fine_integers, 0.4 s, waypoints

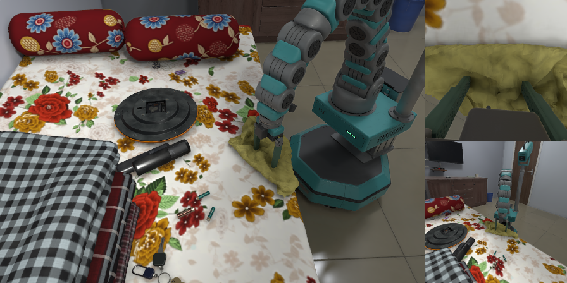R 550 103 13, 0 0 -100, 4 -100 0, 78. Camera 1035 641 771, -35 -62 -70, -87 49 -1
54957,10340,1320,31406,697,57,7804

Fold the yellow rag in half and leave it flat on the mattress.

53457,11312,845,31181,-3746,-23,7812
